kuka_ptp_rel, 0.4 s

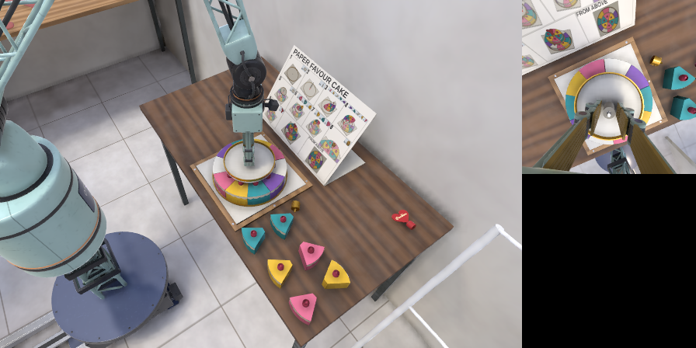R joints 18 42 123 1 15 14, 629 -188 123, 0 0 -100, -54 -84 0, 38. Torso joints 201. Base. Camera 265 -797 971, 33 49 -80, 83 -56 0

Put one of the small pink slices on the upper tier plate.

PTP_REL {A1 1.06, A2 -4.06, A3 -0.07, A4 -0.36, A5 3.78, A6 -1.70}
